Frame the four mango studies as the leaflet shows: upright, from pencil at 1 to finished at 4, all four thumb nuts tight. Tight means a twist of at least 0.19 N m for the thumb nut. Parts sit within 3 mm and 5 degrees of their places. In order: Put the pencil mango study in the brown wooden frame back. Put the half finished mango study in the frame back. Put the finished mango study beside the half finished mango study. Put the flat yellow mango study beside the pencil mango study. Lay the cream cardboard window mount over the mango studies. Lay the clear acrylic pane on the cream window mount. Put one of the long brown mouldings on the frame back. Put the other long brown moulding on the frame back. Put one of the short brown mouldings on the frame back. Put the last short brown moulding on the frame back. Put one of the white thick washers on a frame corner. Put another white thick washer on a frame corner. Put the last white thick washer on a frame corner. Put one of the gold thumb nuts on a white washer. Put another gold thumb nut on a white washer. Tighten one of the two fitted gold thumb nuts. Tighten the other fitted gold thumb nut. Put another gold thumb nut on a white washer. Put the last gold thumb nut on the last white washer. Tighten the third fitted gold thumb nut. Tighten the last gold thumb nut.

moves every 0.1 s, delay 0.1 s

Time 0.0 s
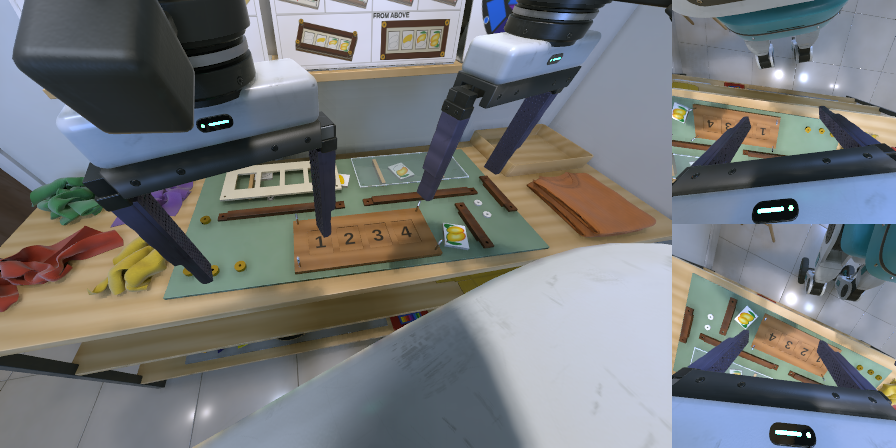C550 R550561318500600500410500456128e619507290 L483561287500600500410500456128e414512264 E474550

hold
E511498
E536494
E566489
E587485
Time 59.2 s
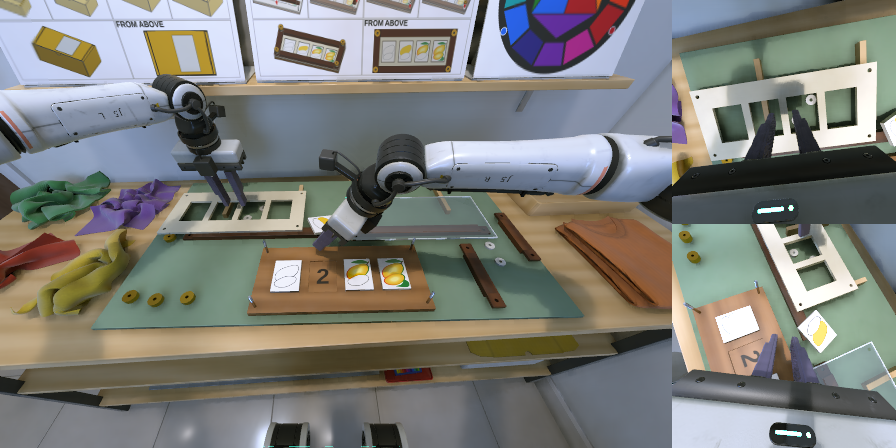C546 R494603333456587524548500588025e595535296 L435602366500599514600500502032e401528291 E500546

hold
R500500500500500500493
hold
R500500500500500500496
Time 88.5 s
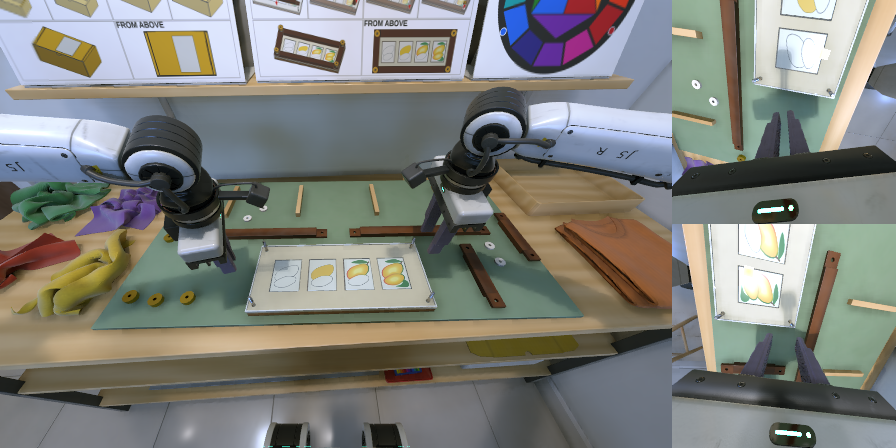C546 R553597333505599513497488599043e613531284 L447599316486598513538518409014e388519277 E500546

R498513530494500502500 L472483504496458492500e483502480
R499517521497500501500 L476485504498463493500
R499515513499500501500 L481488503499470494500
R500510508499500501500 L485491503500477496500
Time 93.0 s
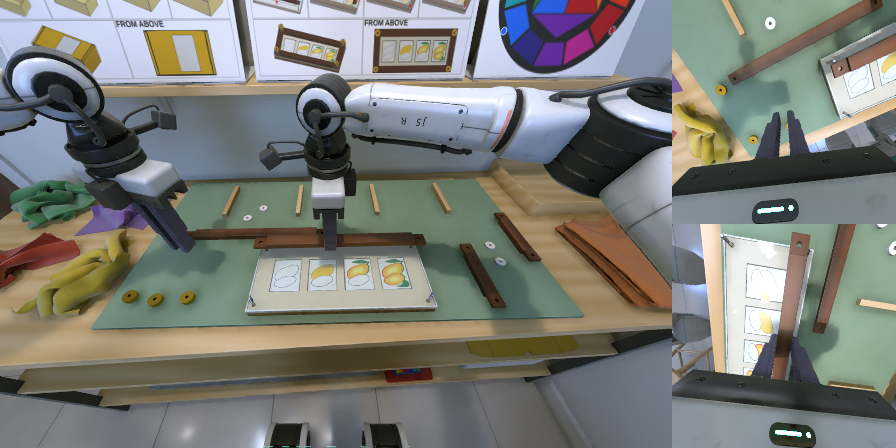C546 R498597327501600500498500600025e570530302 L430589318500600500596500472014e377521264 E500546

R488502495
R495501498
hold
hold
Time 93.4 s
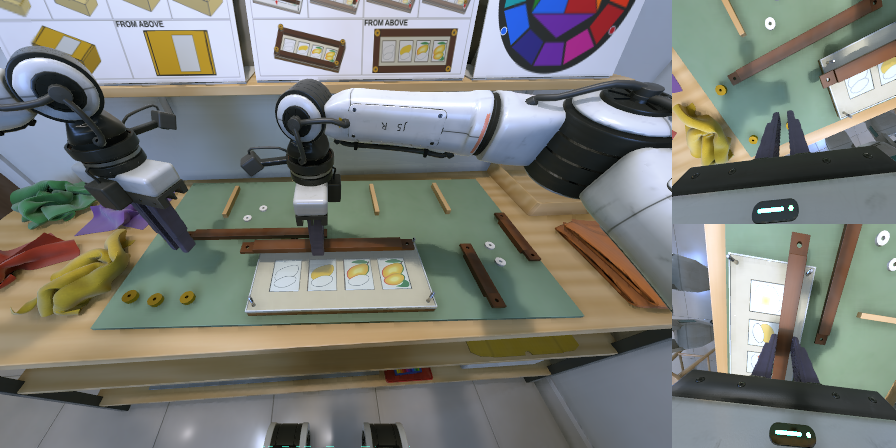C546 R493598325500600500498500600025e565530302 L430589318500600500596500472014e377521264 E500546

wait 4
R506499506
R512499513500500499500
R515500516
R514501514
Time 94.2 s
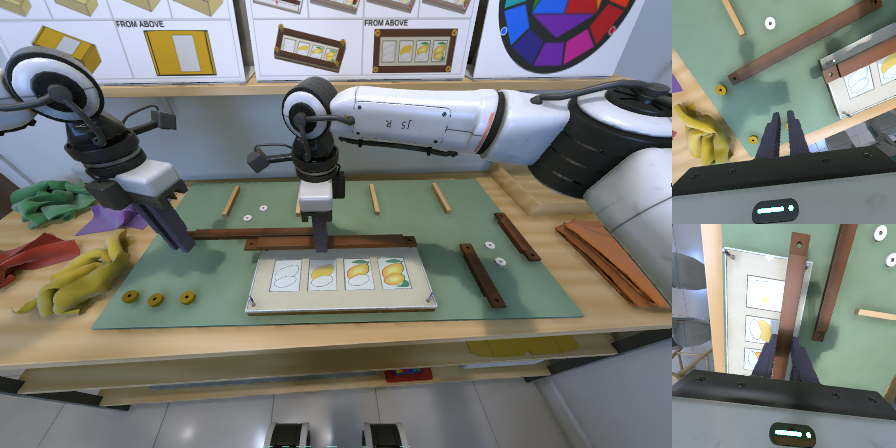C546 R496598328500600500497500600025e566530302 L430589318500600500596500472014e377521264 E500546

R508502508
R503505503501500499500
R500509501
R500512500
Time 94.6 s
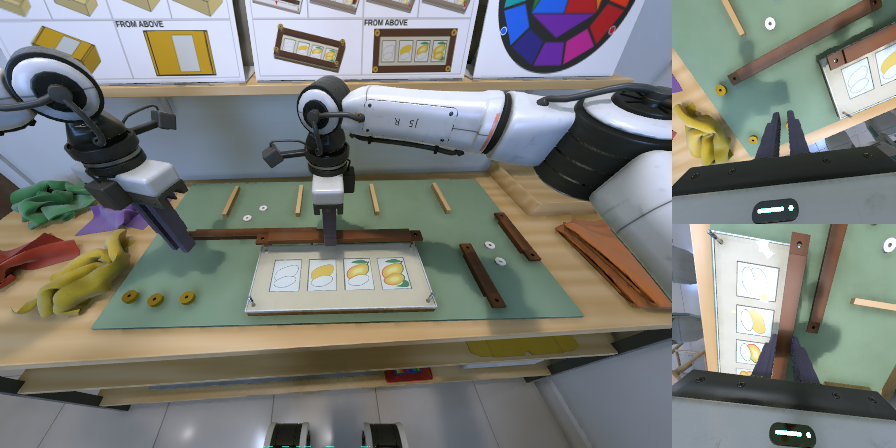C546 R499599332501600500497500600025e568531302 L430589318500600500596500472014e377521264 E500546

R500513500
R500513501
R500512501
R500510501
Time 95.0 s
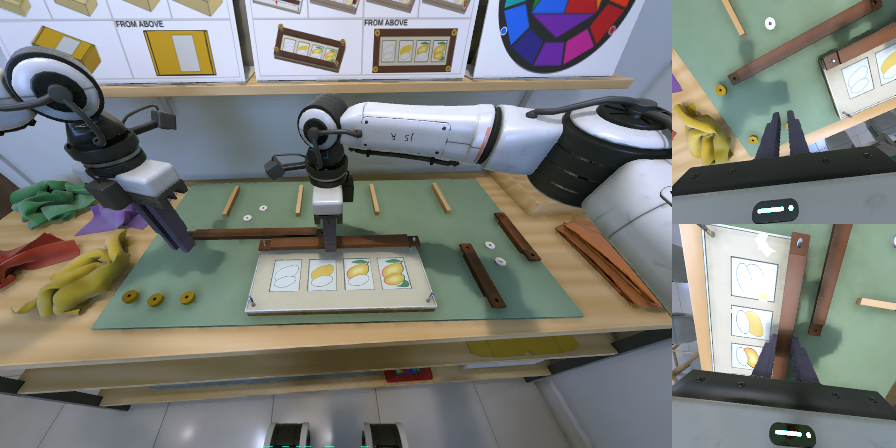C546 R499604332501600500498500600025e568534303 L430589318500600500596500472014e377521264 E500546

R500506501
hold
hold
R500501501500500500514
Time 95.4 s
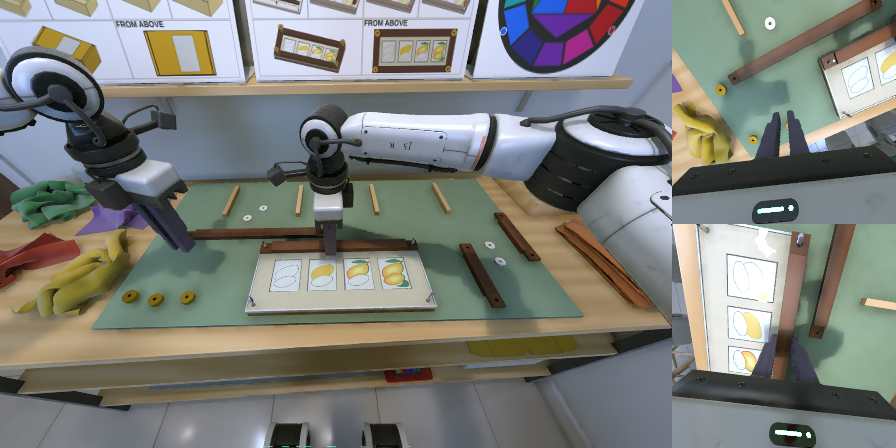C546 R499607332501600500498500600025e568535303 L430589318500600500596500472014e377521264 E500546

R500501501500500500513
R500500501
hold
hold
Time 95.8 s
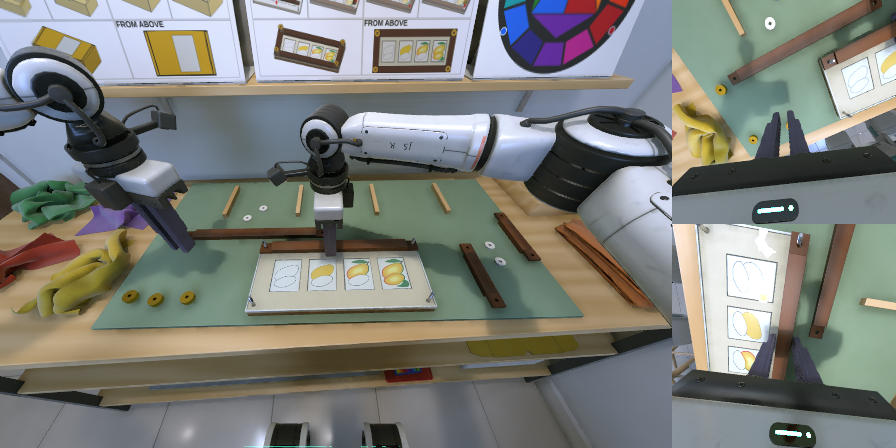C546 R499607332501600500498500600039e568535303 L430589318500600500596500472014e377521264 E500546

hold
R500499499 L501500501500501500500
R501495499500501500500 L506503506500507500500
R505490499500503500505 L512507512500516500530
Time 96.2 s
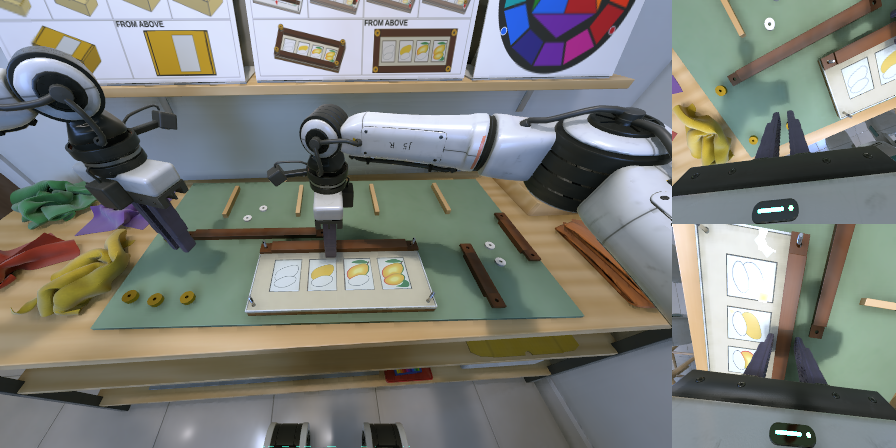C546 R499607332501600500498500600038e568535303 L430589319501600500596499471014e377521264 E500546

R519486497500510500500 L520512522500528501500
R535484494500519500500 L527516530500538500500e526498533
R550485491500528500500 L532518534500543500500
R560487489499533500500 L533518534501544500500
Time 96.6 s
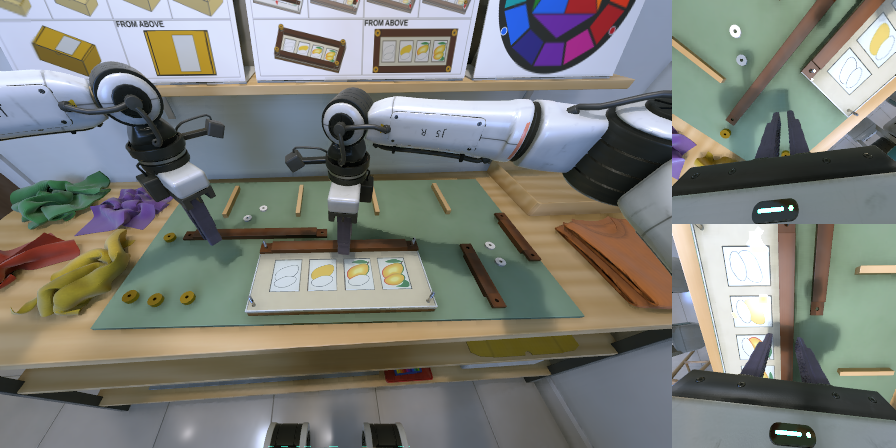C546 R510601330501600501519499598043e576532301 L440595329500600499573499431024e385521275 E500546

R563489488499535500500 L531517532501542499500
R563490488499535500500e554492473 L527514529501537499500
R563495488499534500500 L520511523501529500500
R562500488499534500500 L515509517501521500500
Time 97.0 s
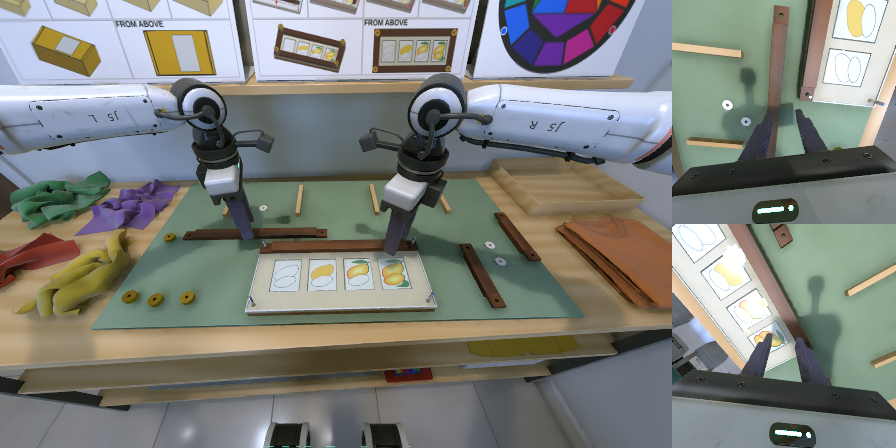C546 R537596325500600500565500576043e601529292 L453601342500600499522499402044e399525288 E500546

R562507488500534499500 L510506511501514500500
R561511489500534499500 L506504507501509500500
R556513489499531499500 L503501503
R550513490499527499500 L501500501500501499500
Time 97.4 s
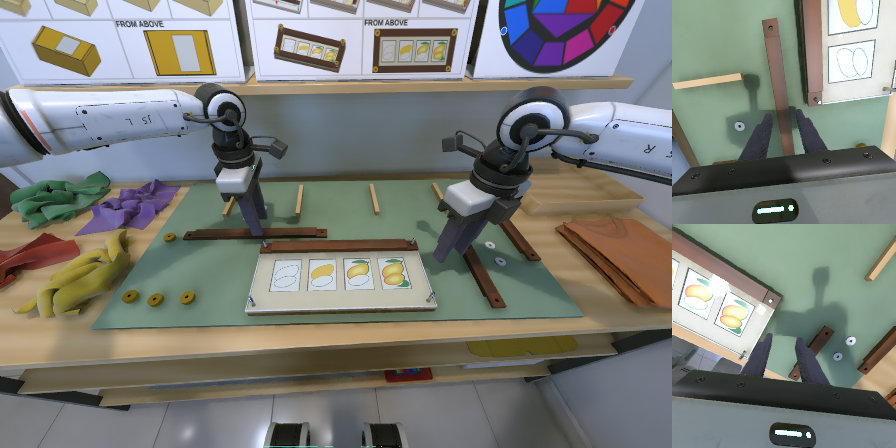C546 R564599320500600500594500534043e621531275 L456604346500600500503500400044e405527293 E500546

R539510493500521499500
R528507495500515500500 L500500500500500500500
R518505497500510500500
R511503499500506499500
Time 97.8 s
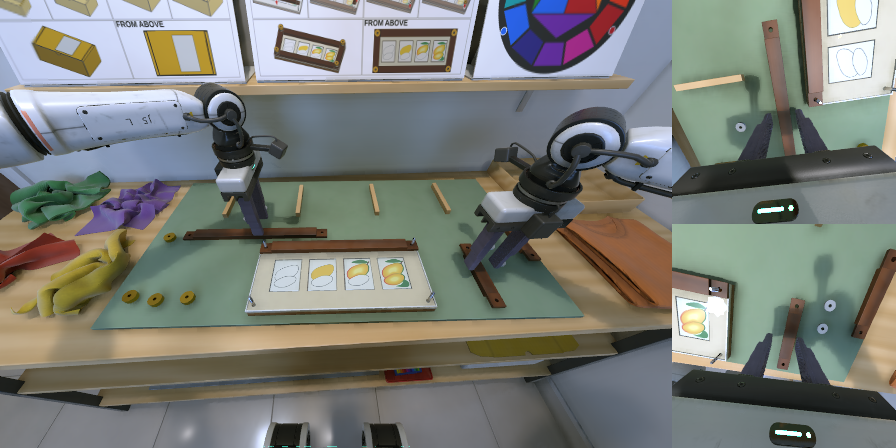C546 R579603317499600500600501506043e630535263 L457604346500600500502500400044e405527293 E500546

R504501499
hold
R500500500
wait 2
L500507500
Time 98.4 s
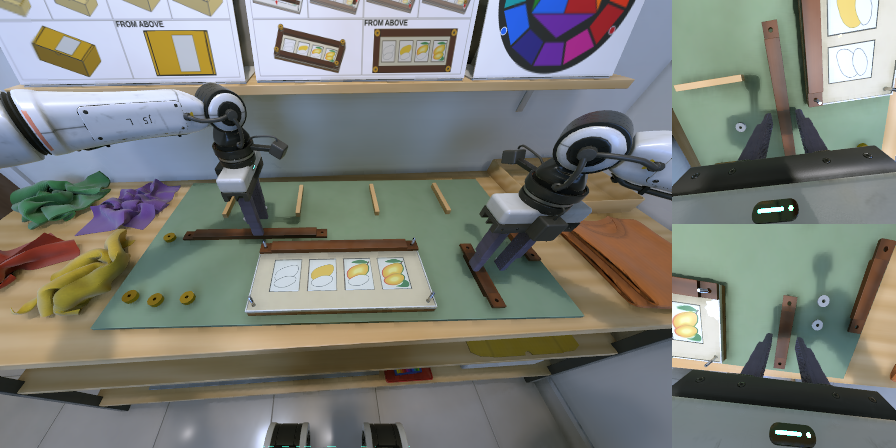C546 R581604317500600500600500503043e631535261 L457604346500600500502500400044e405527293 E500546

L500513500
L500516500
L500515500
L500513500
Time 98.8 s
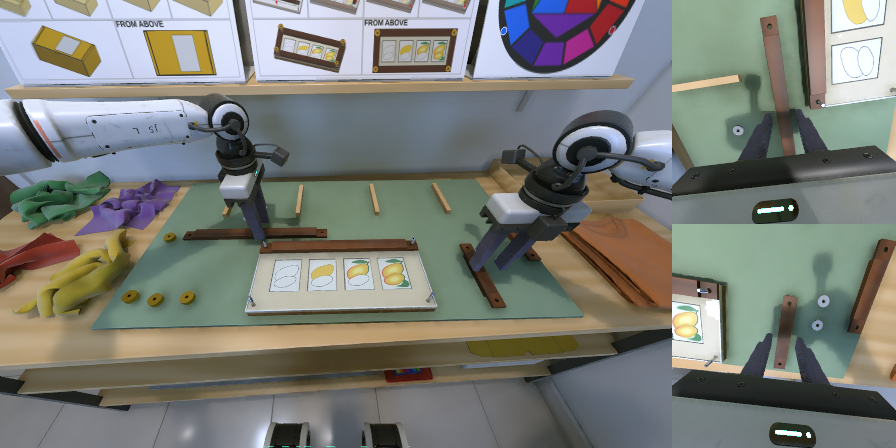C546 R581604317500600500600500503043e631535261 L457608346500600500502500400044e405529293 E500546

L501510500
hold
hold
L499500500500500500493
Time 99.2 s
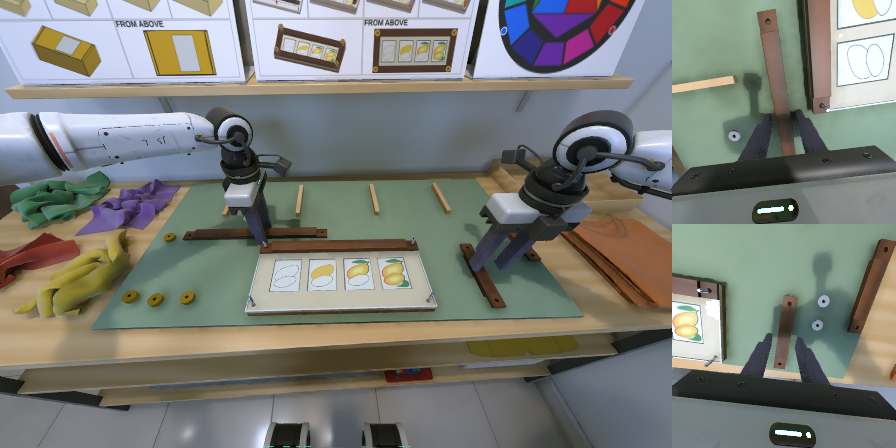C546 R581604317500600500600500503043e631535261 L457612346500600500502500400044e405531294 E500546

hold
hold
hold
L500500500500500500493
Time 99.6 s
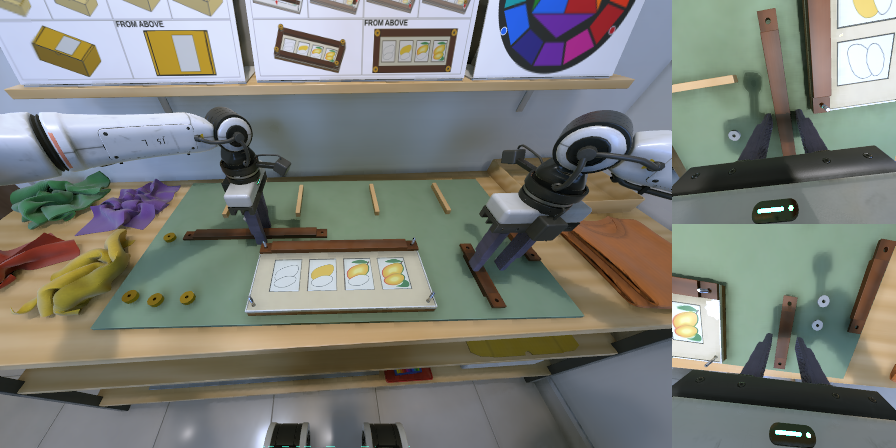C546 R581604317500600500600500503043e631535261 L457612346500600500502500400037e405531294 E500546

hold
L500500500500500500493
hold
L500500500500500500493
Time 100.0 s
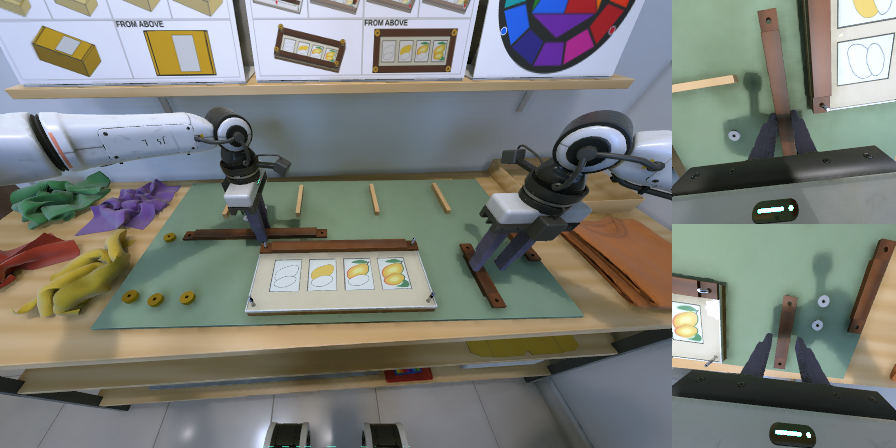C546 R581604317500600500600500503043e631535261 L457612346500600500502500400026e405531294 E500546

hold
L500500500500500500493
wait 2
L503493498
L507483495e502488499
Re499496501 L517470488
L528463480
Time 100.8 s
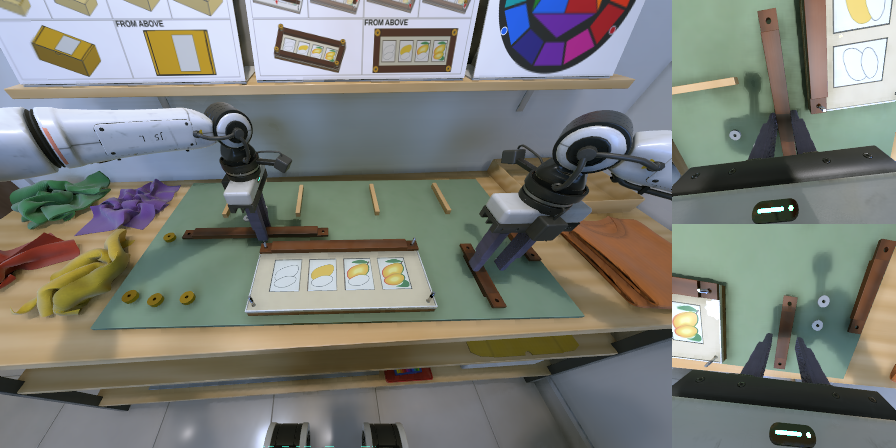C546 R581604317500600500600500503043e631535261 L458609345500600500502500400025e405529293 E500546

L538468473
L545479467
L550489464
L553496461
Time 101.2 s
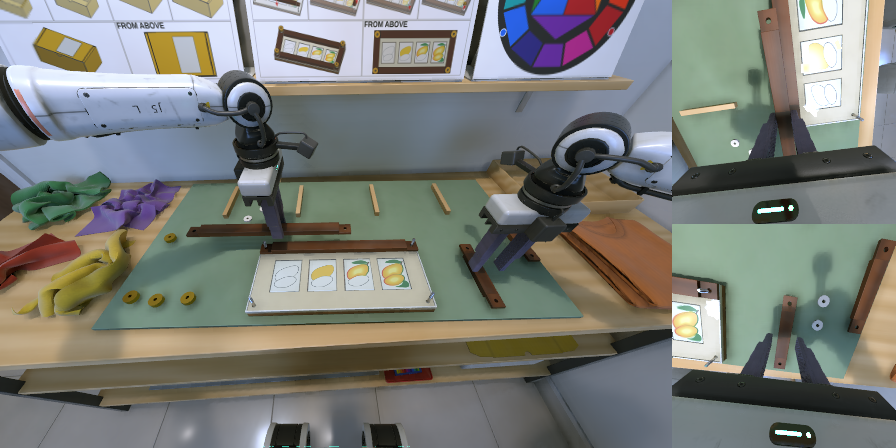C546 R581604317500600500600500503043e631535261 L473597334500600500502500400025e410521294 E500546

L554501461
L554503461e538493508
L550503464
L543503468
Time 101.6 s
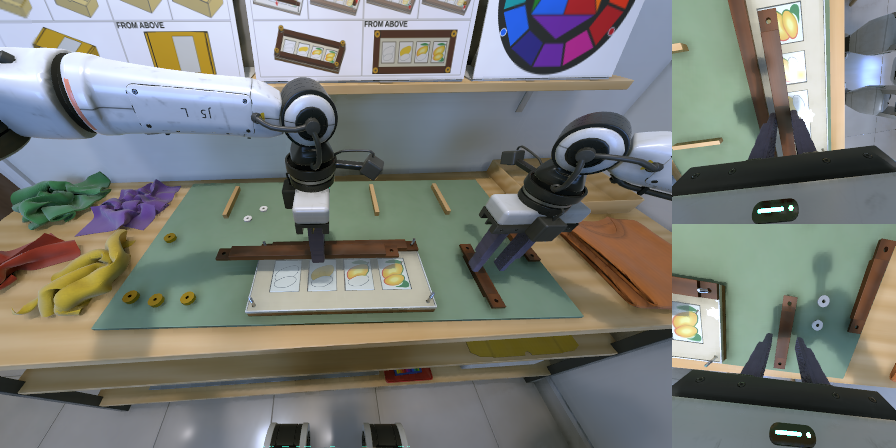C546 R581604317500600500600500503043e631535261 L497596317500600500502500400025e425518298 E500546

L535503475
L526503481
L517501488
L510500493
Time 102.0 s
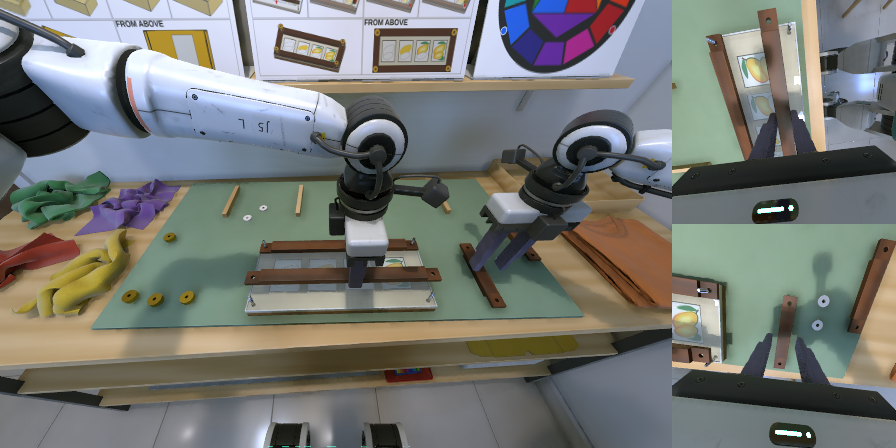C546 R581604317500600500600500503043e631535261 L512597306500600500502500400025e439517299 E500546

L504500497
L501500499
hold
hold
hold
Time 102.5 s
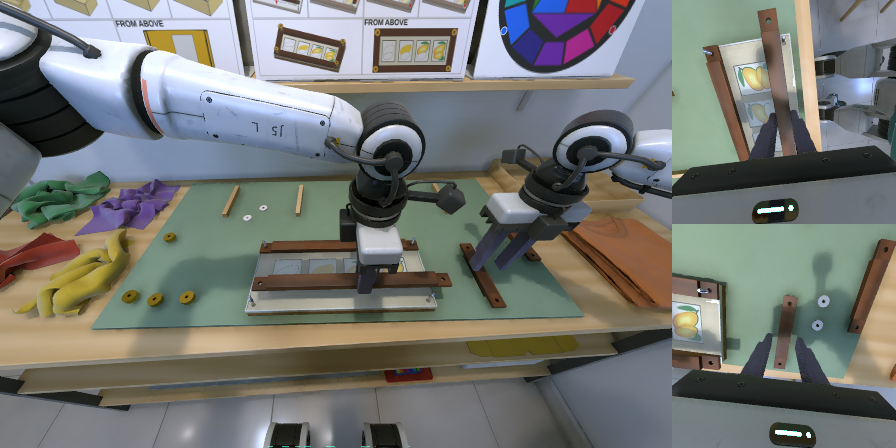C546 R581604317500600500600500503043e631535261 L515597304500600500502500400025e441517300 E500546

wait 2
L495500496
L491500491
R500500500 L490499489500500501500
L491500489
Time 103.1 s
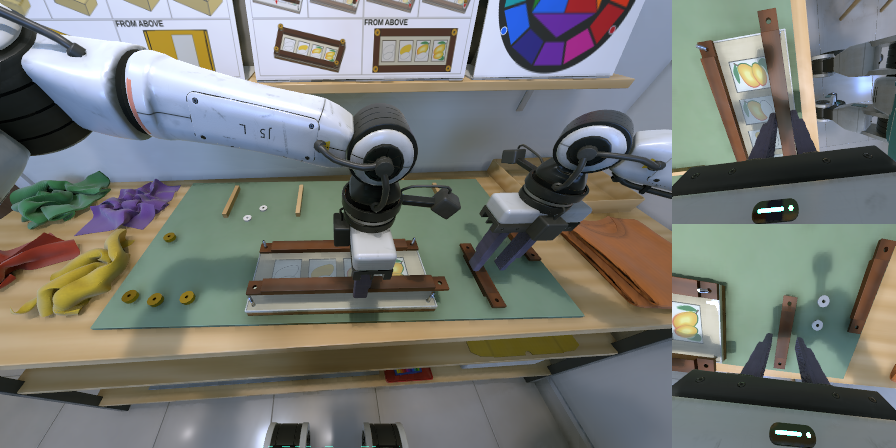C546 R581604317500600500600500503043e631535261 L512598301500600500502500400025e439516299 E500546

L494503493
L497506498
L500509500
L500512500
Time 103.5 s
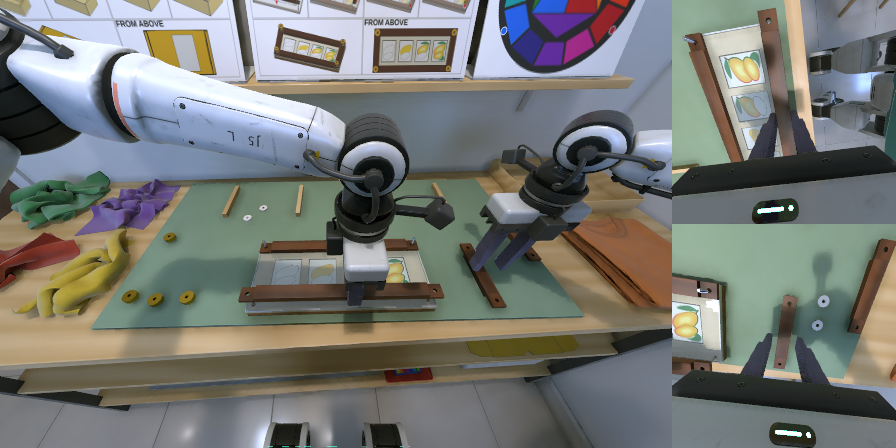C546 R581604317500600500600500503043e631535261 L510599299499600500502500400025e437516299 E500546

L500513499
L500514498
L500513498
L500510499
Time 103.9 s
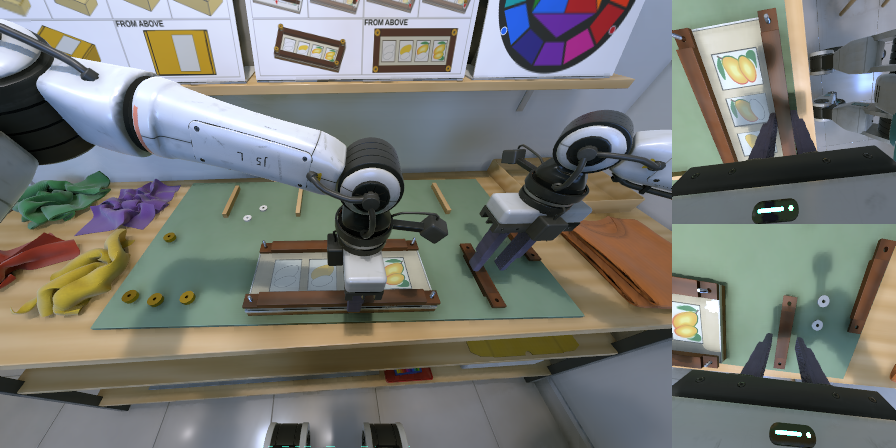C546 R581604317500600500600500503043e631535261 L510605299499600500502500400025e438519300 E500546

L500506499500500500500
hold
hold
R500507500
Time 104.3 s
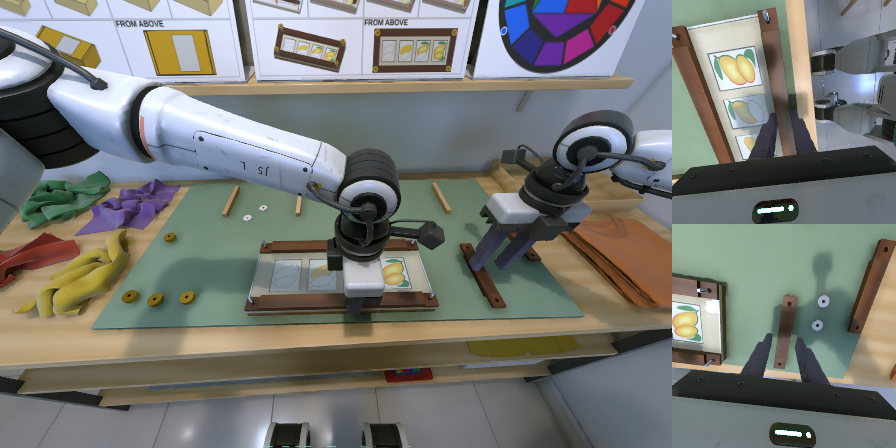C546 R581604317500600500600500503043e631535261 L510607299499600500502500400025e438520300 E500546

R500513501
R500516500
R500516500500501500500
R500513500
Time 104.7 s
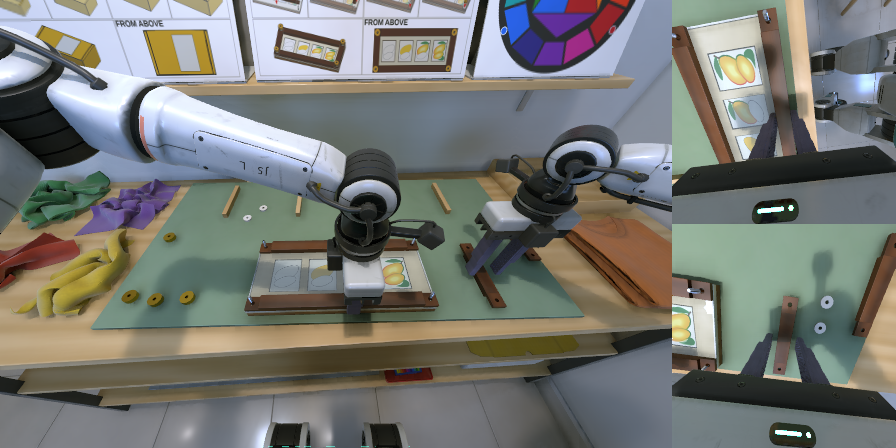C546 R581609317500600500600500502043e631536261 L510607299499600500502500400025e438520300 E500546

R500509500
hold
hold
R500500500500500500493
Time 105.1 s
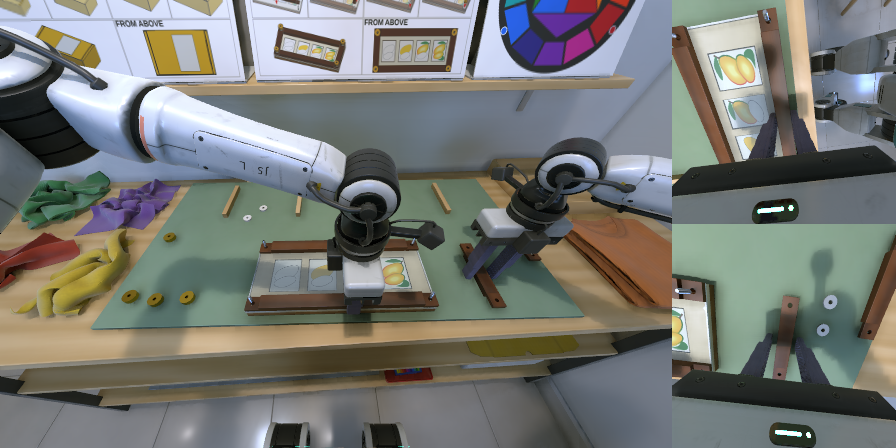C546 R581612317500600500600500502043e631537262 L510607299499600500502500400025e438520300 E500546

hold
hold
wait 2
R500500500500500500493
hold
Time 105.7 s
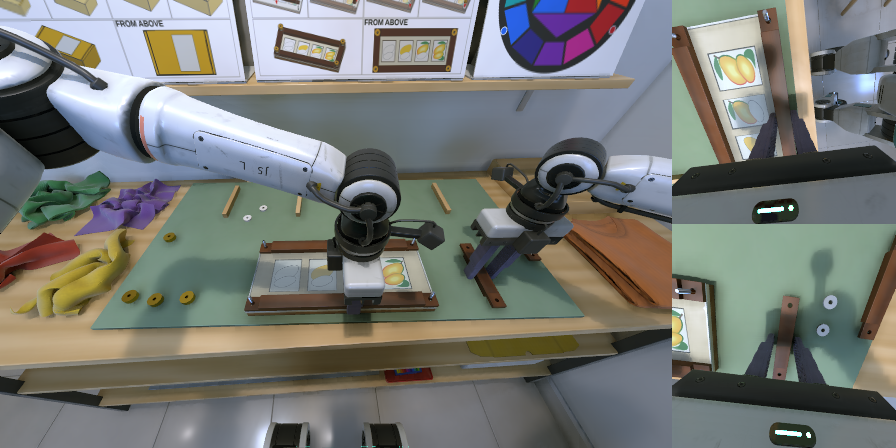C546 R581612317500600500600500502036e631537262 L510607299499600500502500400025e438520300 E500546

R500500500500500500493
hold
R500500500500500500493
hold
R500500500500500500493
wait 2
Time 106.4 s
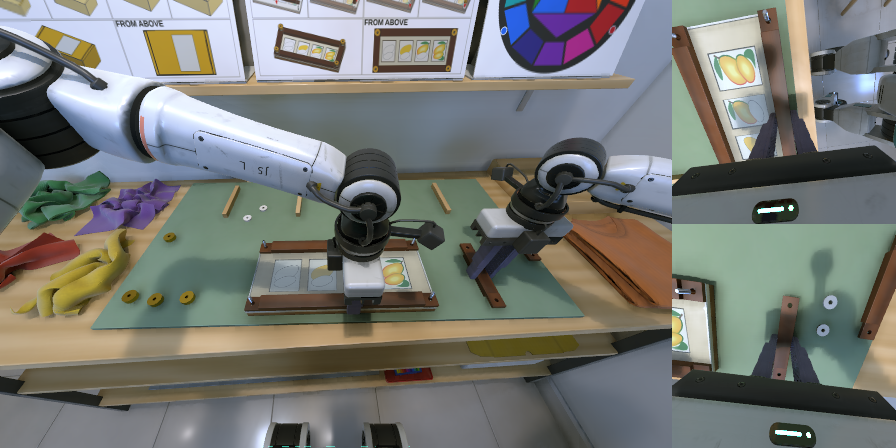C546 R581612317500600500600500502025e631537262 L510607299499600500502500400025e438520300 E500546

L500501499500500501514
L500501499500500501513
hold
hold
hold
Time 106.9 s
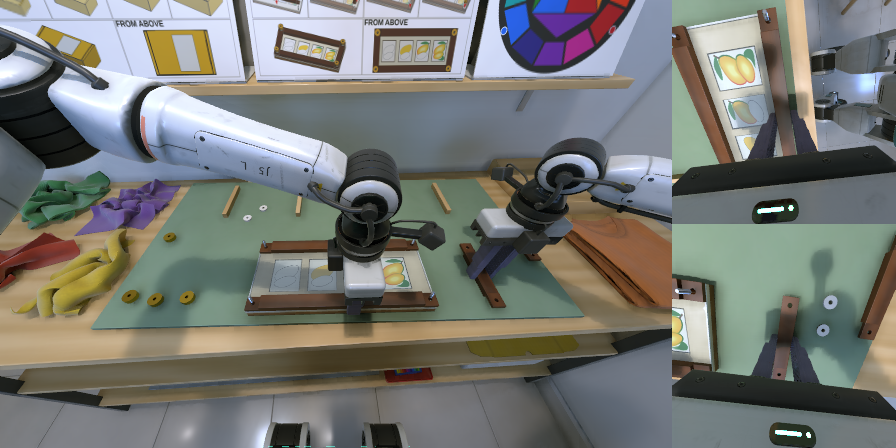C546 R581612317500600500600500502025e631537262 L510607299499600500502500400037e438520300 E500546

hold
R498496500 L499497501
R494490499 L499492501500499500500
R484482499 L490487503500495500500e489489496
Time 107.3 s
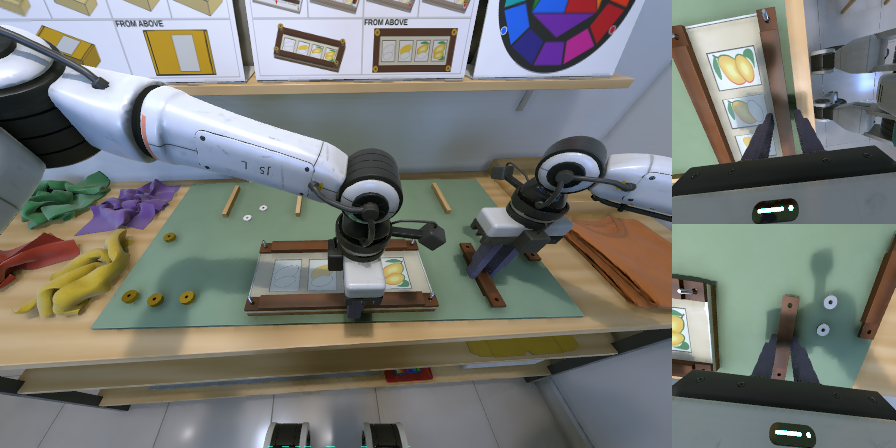C546 R580611317500600500600500502025e631537262 L510607299499600500502500400038e439520300 E500546

R472475499 L476484506500489500500
R468474499e487485519 L460485509500482499500
R471479499 L448488512500477499500
R479485499 L441490514499474500500
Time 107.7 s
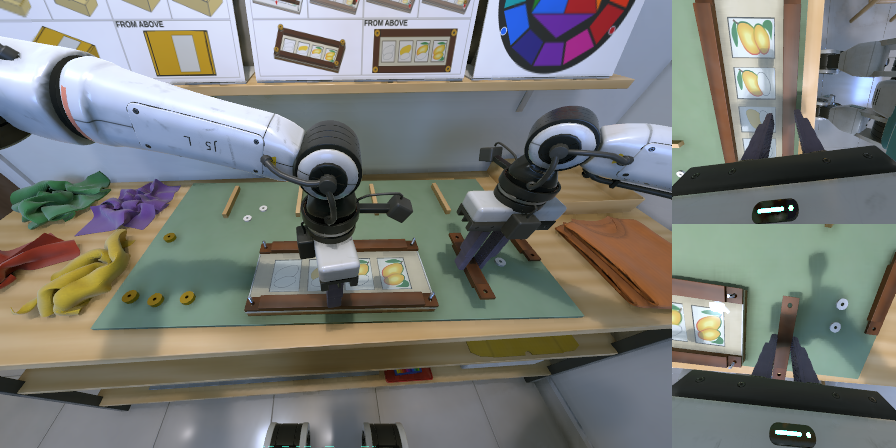C546 R569602317501600500600499502025e627533268 L497601302500600500523500403038e428515298 E500546

R486490500 L439490515499472501500
R492494500 L438489515500472501500
L438489515500472501500e451499468
R499500500500499500500 L437490515500472501500e454501465
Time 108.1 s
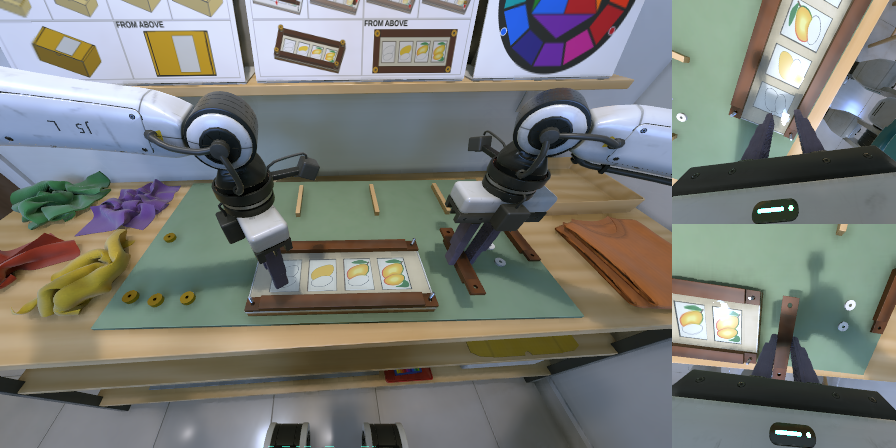C546 R564598316500600500600500502025e624531272 L471596308500600500560500420038e403515288 E500546

R500500500 L437489515500472501500e459504465
L440490514500473501500e467506468
L447491513500476501500
L456493512500480501500
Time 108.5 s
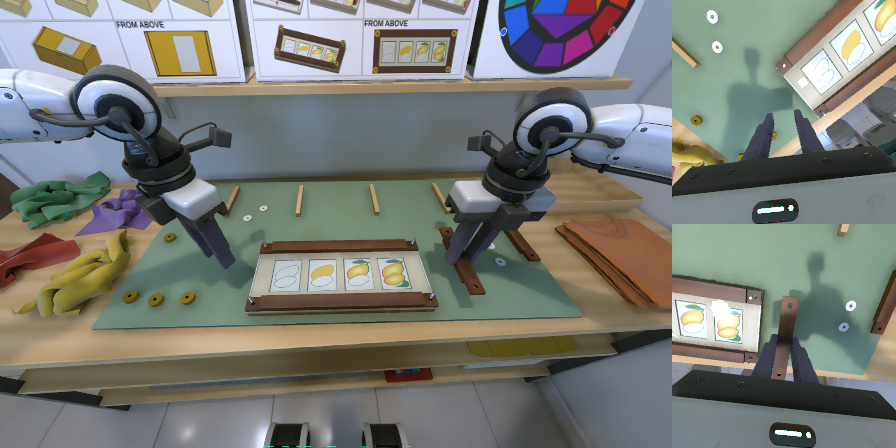C546 R564598316500600500600500502025e624531272 L445592314501600500587499451038e385516273 E500546

L465494510500484501500
L475496506500489501500
L484497504500493501500
L492499503
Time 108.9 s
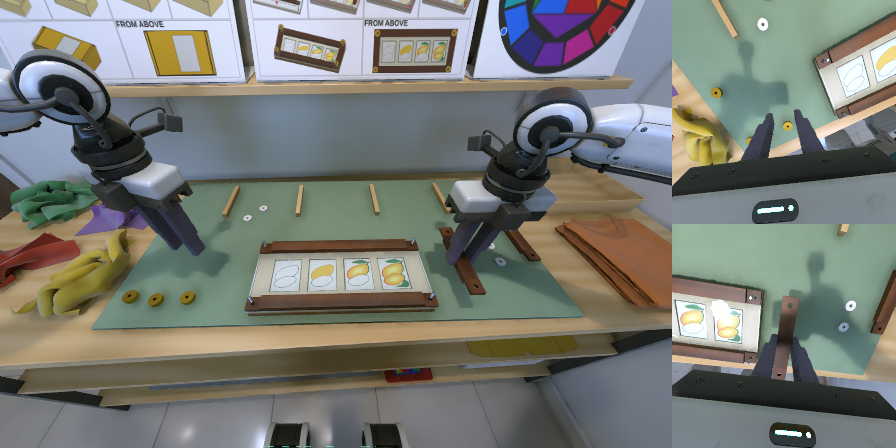C546 R564598316500600500600500502025e624531272 L431589318501600500596499471038e378519265 E500546

L497500501500499501500
hold
hold
hold
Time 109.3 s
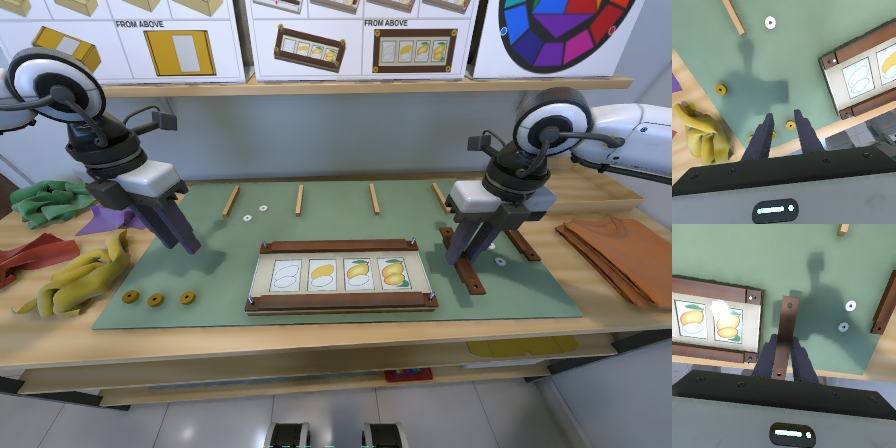C546 R564598316500600500600500502025e624531272 L430589318500600500596500472038e378520264 E500546

hold
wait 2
R494500500
R487500500
R481500500
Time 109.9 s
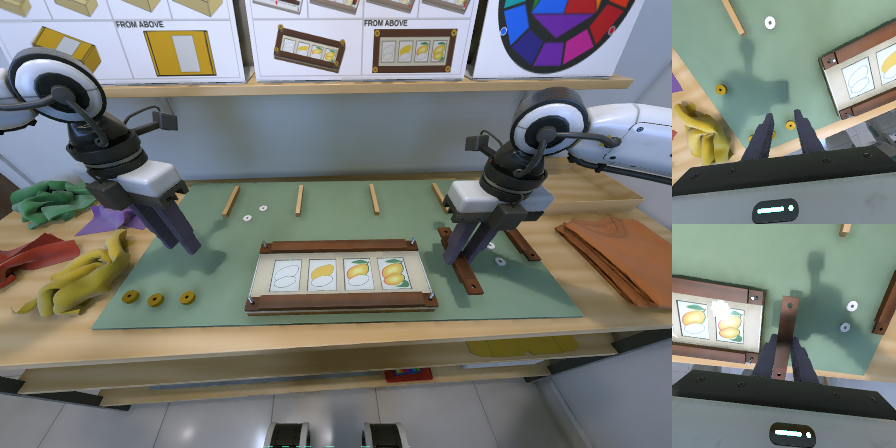C546 R562598317500600500600500503025e623531273 L430589318500600500596500472038e378520264 E500546

R478500500500501501500
R477500500
R477500500
R480500500
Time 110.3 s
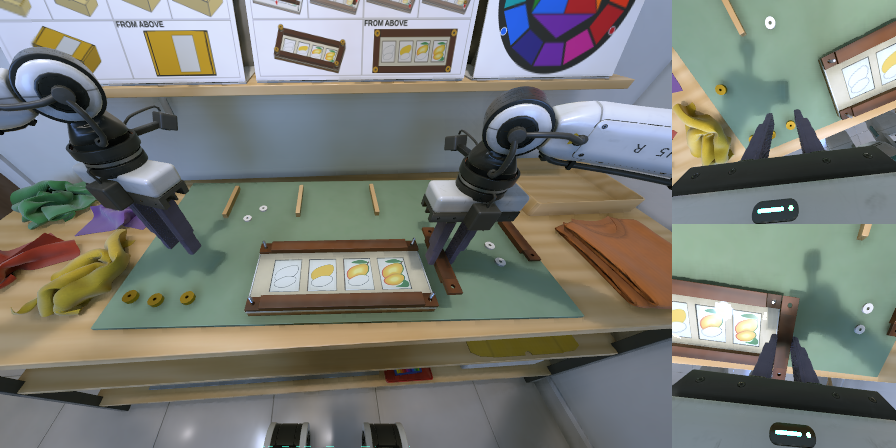C546 R552598317500600500600500502025e618530278 L430589318500600500596500472038e378520264 E500546

R484501500
R491503500
R497505500
R500509500
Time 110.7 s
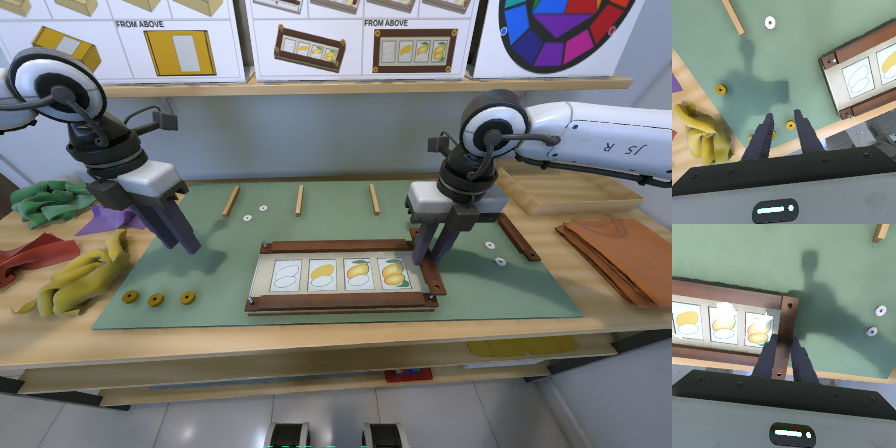C546 R547599317500600500600500502025e614530282 L430589318500600500596500472038e378520264 E500546

R501512500e500501500
R501514500
R502514500
R502513500
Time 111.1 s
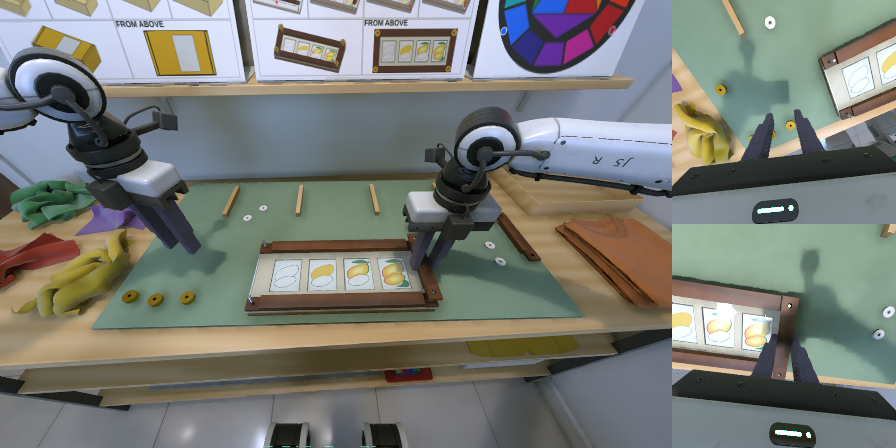C546 R547604317500600500600500502025e614530283 L430589318500600500596500472038e378520264 E500546

R502511500
hold
R502502500
hold
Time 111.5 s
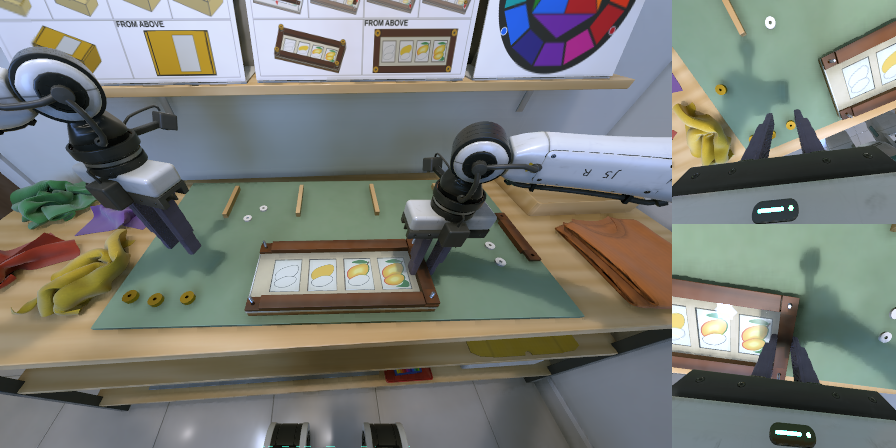C546 R547607317499600500600501502025e614533283 L430589318500600500596500472038e378520264 E500546

hold
R502501500500501499514
R502501500500501499513
hold
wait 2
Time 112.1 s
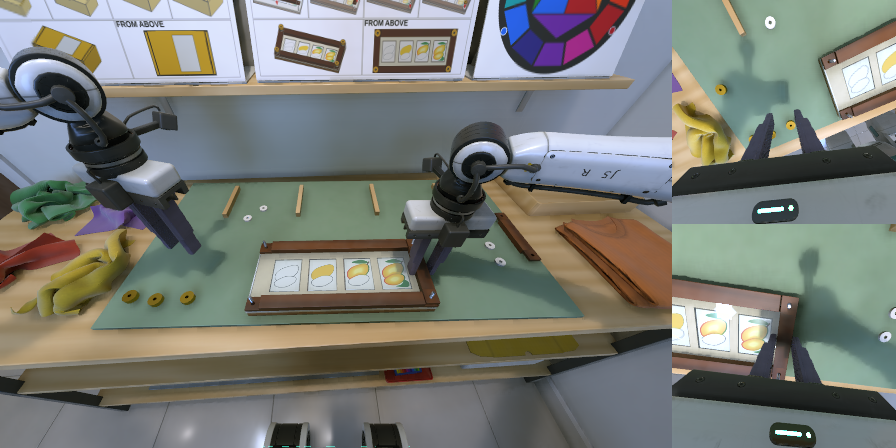C546 R547607317500600500600500502038e614532283 L430589318500600500596500472038e378520264 E500546

hold
R499497500 L493500500
R499494500 L481500500
R500489500 L465500499
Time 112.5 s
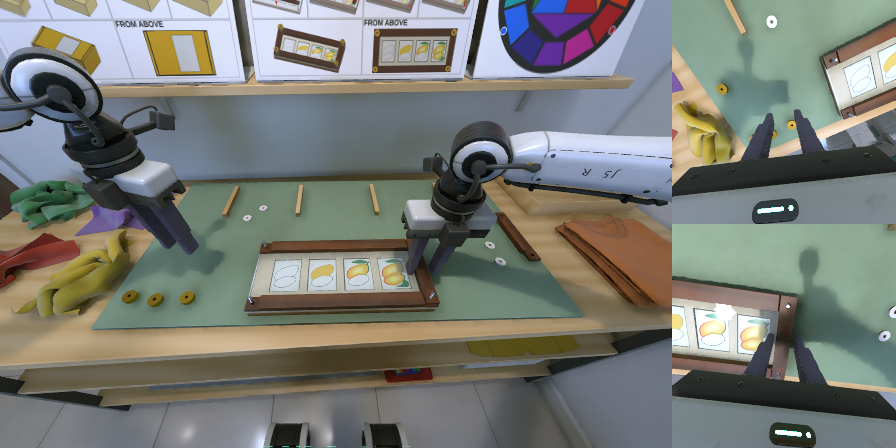C546 R547607317500600500600500501038e614532283 L428589318500600500596500472038e377520264 E500546

R500484500 L449500499e483512472
R507483503500500500505 L446500499e485512473
R520486508 L455500499e489511479
R537492515 L468500499e493509486
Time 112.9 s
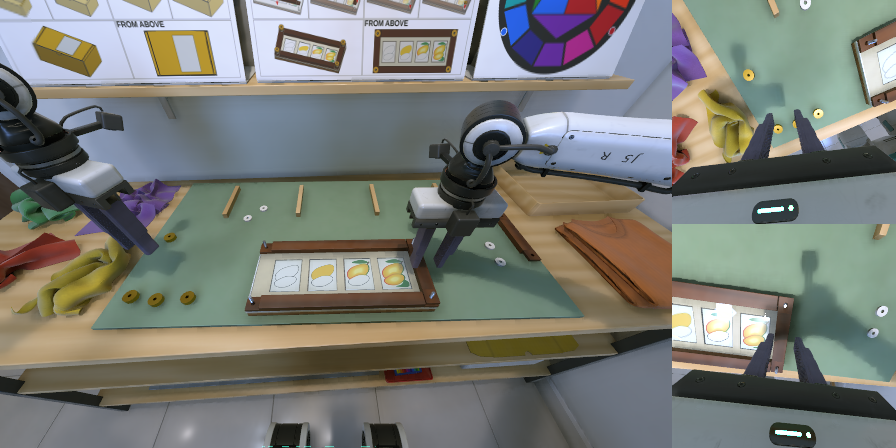C546 R550601317500600500600500501038e615530282 L408589318501600500596499472038e371525253 E500546

R552498522500499500500 L481499500e497504493
R561503525 L490499500
R563505525
R562506525
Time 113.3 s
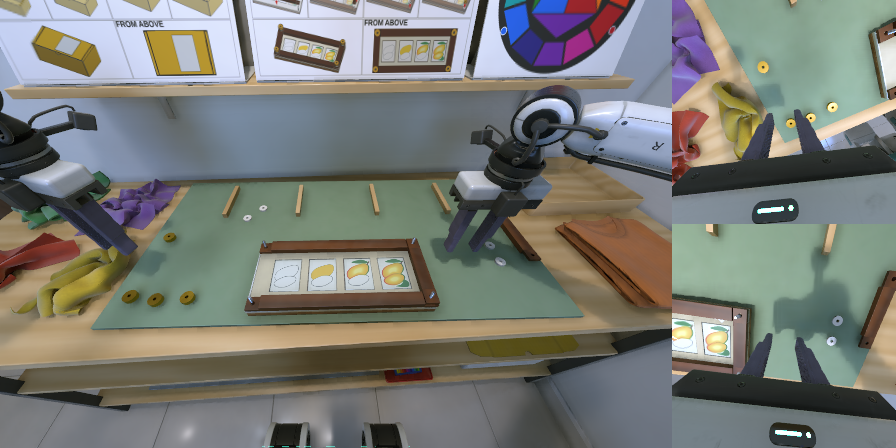C546 R572600327499600500600501502043e623532273 L400589317500600500596500472038e369527249 E500546

R562506525
R561506525e505503493 L500501500
R558506524e501501499
R550505521e499502502
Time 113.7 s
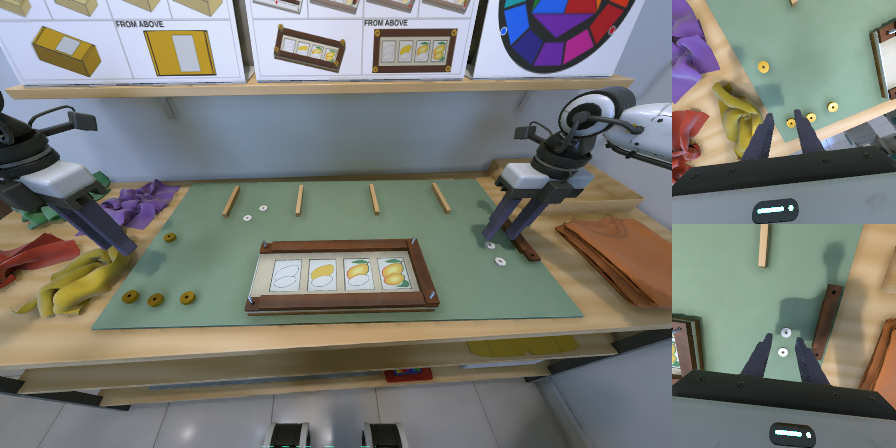C546 R599602337499600500600501502043e627535268 L400589317500600500596500472038e369527249 E500546

R539504516e498501503
R526502512
R515501508
R508501504
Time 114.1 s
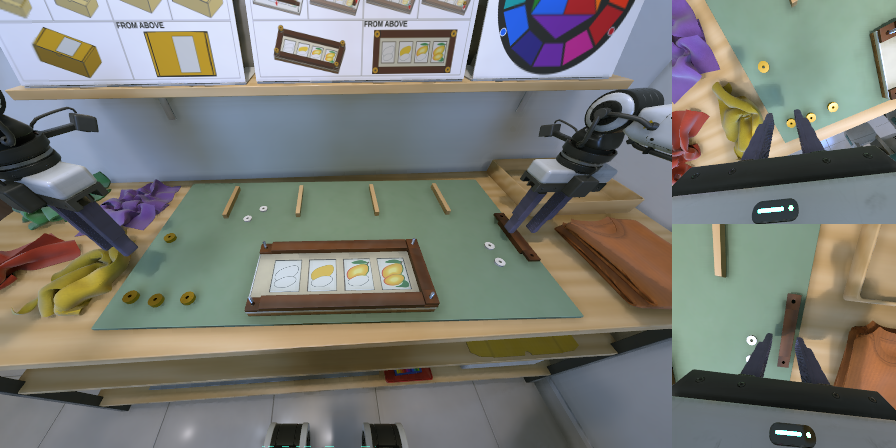C546 R614604343499600500600501502043e626535269 L400589317500600500596500472038e369528249 E500546

hold
hold
hold
hold
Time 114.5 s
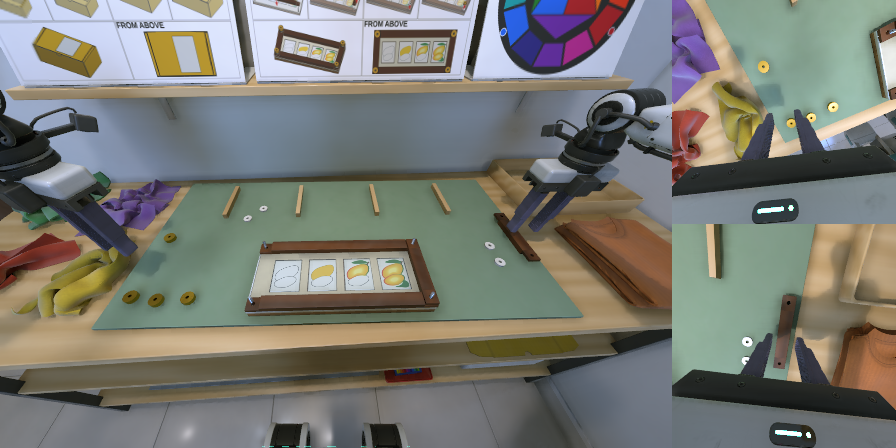C546 R616604344500600500600500502043e626535270 L400589317500600500596500472038e369528249 E500546

hold
R500506501
R499513502
R499516502
R499515501
